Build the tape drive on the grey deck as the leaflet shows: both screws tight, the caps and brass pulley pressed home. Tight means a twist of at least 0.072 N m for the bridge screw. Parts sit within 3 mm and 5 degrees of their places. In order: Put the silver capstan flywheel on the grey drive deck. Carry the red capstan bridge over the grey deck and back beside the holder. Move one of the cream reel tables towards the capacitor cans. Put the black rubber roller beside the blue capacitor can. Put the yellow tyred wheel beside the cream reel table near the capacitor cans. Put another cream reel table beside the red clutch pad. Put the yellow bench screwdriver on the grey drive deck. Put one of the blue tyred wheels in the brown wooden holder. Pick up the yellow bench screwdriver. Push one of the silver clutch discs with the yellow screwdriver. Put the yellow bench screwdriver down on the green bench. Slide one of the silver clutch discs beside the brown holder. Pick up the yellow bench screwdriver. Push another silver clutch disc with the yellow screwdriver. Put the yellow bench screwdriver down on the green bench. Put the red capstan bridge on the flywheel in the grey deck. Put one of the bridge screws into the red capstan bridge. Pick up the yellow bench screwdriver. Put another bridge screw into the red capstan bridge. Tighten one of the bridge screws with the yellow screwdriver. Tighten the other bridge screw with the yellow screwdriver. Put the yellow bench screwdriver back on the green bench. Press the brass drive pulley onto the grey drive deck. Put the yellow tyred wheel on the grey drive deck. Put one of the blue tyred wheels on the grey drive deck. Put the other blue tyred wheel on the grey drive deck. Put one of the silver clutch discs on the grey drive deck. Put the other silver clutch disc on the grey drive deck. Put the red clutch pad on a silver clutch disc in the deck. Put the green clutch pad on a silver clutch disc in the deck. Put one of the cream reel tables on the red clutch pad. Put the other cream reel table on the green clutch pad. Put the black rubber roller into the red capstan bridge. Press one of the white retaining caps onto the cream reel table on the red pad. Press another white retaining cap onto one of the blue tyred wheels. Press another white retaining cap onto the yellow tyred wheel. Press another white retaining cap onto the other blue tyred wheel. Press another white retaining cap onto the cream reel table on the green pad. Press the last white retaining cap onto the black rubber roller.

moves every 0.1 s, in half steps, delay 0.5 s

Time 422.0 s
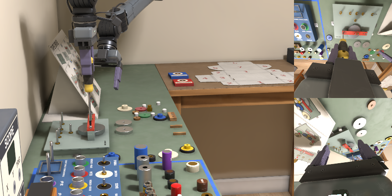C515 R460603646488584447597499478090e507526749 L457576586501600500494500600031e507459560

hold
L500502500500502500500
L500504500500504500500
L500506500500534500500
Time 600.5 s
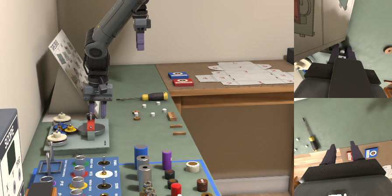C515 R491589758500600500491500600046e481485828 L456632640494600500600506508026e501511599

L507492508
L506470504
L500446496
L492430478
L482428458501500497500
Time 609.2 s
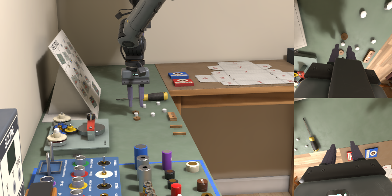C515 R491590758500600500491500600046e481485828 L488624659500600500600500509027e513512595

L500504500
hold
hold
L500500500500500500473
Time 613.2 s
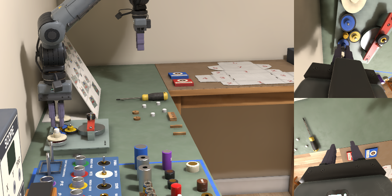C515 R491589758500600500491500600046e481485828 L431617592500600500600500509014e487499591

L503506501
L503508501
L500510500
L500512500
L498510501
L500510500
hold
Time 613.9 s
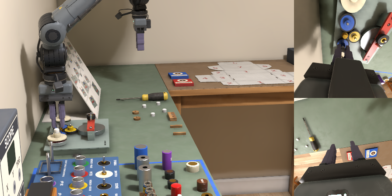C515 R491590758500600500491500600046e481485828 L432618592500600500600500509014e487499592

hold
L500508500
L500512500
L502514499
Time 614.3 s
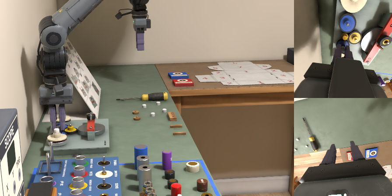C515 R491590758500600500491500600046e481485828 L432620592500600500600500509014e486500593

L502516499
L500516500
hold
hold
L500508500
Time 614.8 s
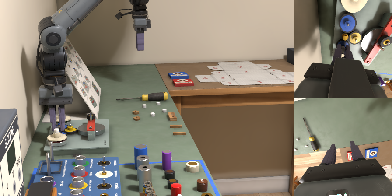C515 R491590758500600500491500600046e481485828 L432621592500600501600500509014e486500594

L502502499
L500498500
L500496500
hold
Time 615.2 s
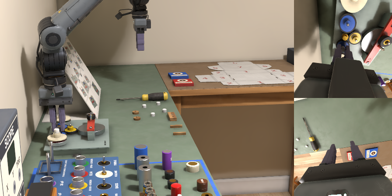C515 R491590758500600500491500600046e481485828 L432621592501600501600499509014e485500595

hold
L500498500500500500510
L500498500500500500509
hold
L500494500
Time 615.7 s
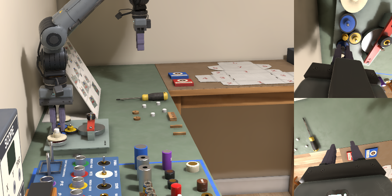C515 R491589758500600500491500600046e481485828 L432621592500600500600500509014e486500594

L503470501
L508448505500496500500
L531446525500486500500
L553460549500474500504e553484454
L569480564502468499500
L574494571502464499500
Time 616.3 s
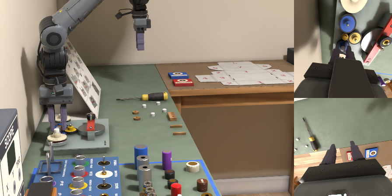C515 R491589758500600500491500600046e481485828 L432618593500600500600500509023e488499591

L576500572499462498500
L574500571500464500500
L573500569502464499500
L575500568502462499500
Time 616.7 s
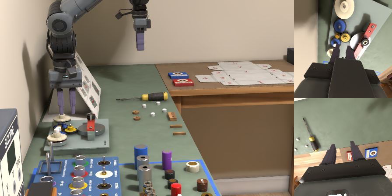C515 R491589758500600500491500600046e481485828 L442609602499600500597501526024e499495581

L574500571500462500500
L574500571500464500500
L571500569500464500500
L573500569500464500500
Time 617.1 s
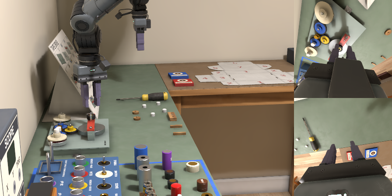C515 R491589758500600500491500600046e481485828 L457608615500600500587501549027e508497579

L573500569502464499500
L575498568502464499500
L573500569500464500500
L570504568500466500500e534518521
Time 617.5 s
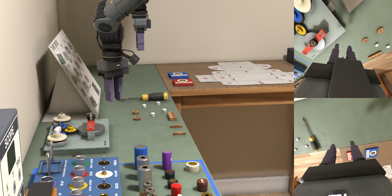C515 R491589758500600500491500600046e481485828 L475608633500600499567501574027e520502581

L560518557500470500500e523516521
L545534541500478500500
L529548525500486500500
L513550512
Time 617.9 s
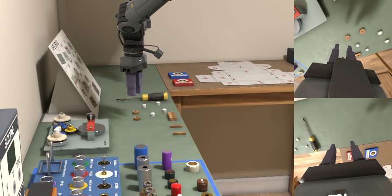C515 R491590758500600500491500600046e481485828 L492608648500600500544500590027e530506585

L503538503
L500524500
hold
L498502501
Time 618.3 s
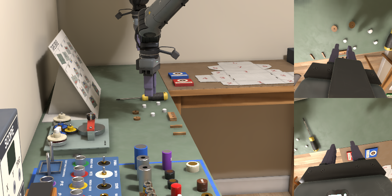C515 R491589758500600500491500600046e481485828 L502615658500600500527500596027e533510590

L498502501500498500500
L500500500
hold
hold
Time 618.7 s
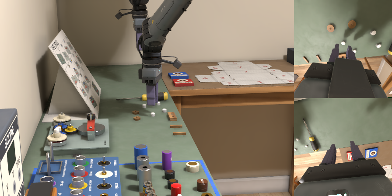C515 R491589758500600500491500600046e481485828 L503621658500600500526500596027e532512593

hold
L500522500
L503544501
L501544504
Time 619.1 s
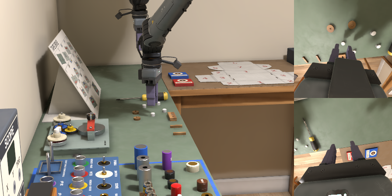C515 R491589758500600500491500600046e481485828 L503621658500600500526500597027e532512593

L501532502
L499520498
L502512499
L500506500
L500504500
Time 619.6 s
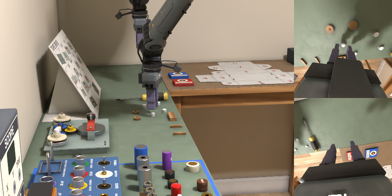C515 R491589758500600500491500600046e481485828 L503627658500600500526500597027e531514596

hold
hold
L500500500500502500473
hold
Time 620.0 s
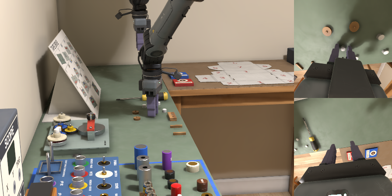C515 R491589758500600500491500600046e481485828 L503631658500600500526500597027e531515598

hold
hold
hold
hold
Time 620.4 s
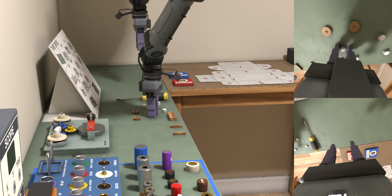C515 R491589758500600500491500600046e481485828 L503632658500600500526500597027e531515598

hold
hold
hold
hold
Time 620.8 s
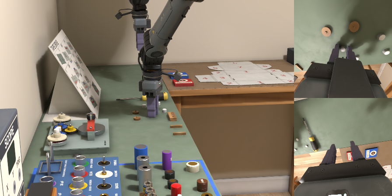C515 R491589758500600500491500600046e481485828 L503632658500600500526500596015e531515598

L500468500
L497436499e506478464
L489418487
L471412475
L451430456
L435456441
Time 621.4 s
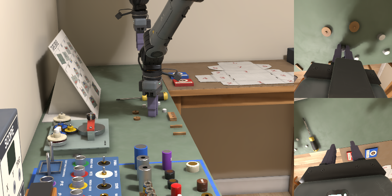C515 R491589758500600500491500600046e481485828 L503629658500600500526500596014e531514597

L423478433
L420492430e467488485
L422500429
L420502430
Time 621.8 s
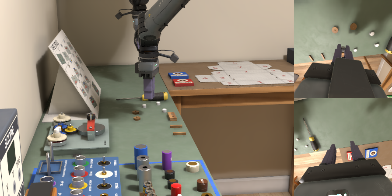C515 R491589758500600500491500600046e481485828 L499613654500600500527500596014e533509590

L423502431
L420500430
L420500430
L420500430
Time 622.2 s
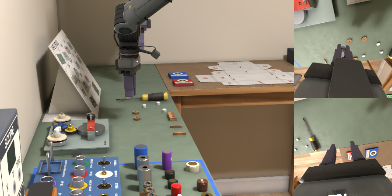C515 R491589758500600500491500600046e481485828 L480609638500600500526500596014e527505585

L423500431
L423500433
L429504437
L439512446
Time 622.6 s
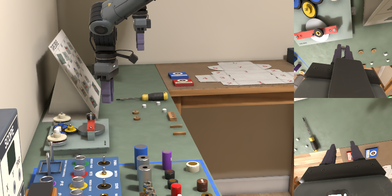C515 R491589758500600500491500600046e481485828 L462609622500600500526500596014e518504584

L459526464
L477538479
L493536492
L497524499
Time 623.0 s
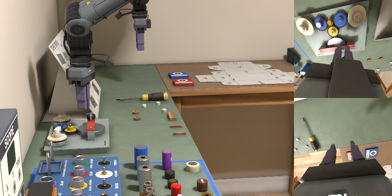C515 R491589758500600500491500600046e481485828 L447609609500600500526500596014e510504585

L499512498
hold
hold
hold
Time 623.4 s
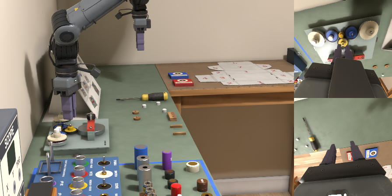C515 R491589758500600500491500600046e481485828 L439616602500600500526500596014e501505590

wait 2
L501502502
L501506502
L500510500
L500510500
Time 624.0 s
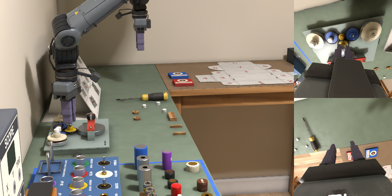C515 R491589758500600500491500600046e481485828 L439618601500600500526500596014e500506591

L500510500
L500514500
L501500502500500500500
L498498501
hold
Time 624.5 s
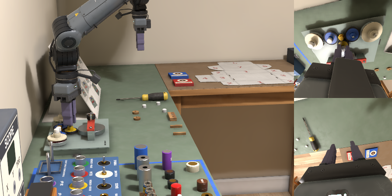C515 R491589758500600500491500600046e481485828 L439619602500600500526500596014e499506592

hold
hold
hold
hold
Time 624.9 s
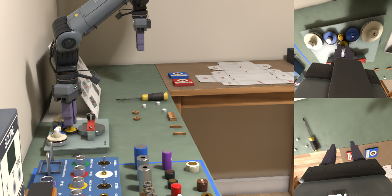C515 R491590758500600500491500600046e481485828 L439619602501600500526500596014e499506593

L499498498
hold
L499498498
hold
L500502500
L502508499
L502512499
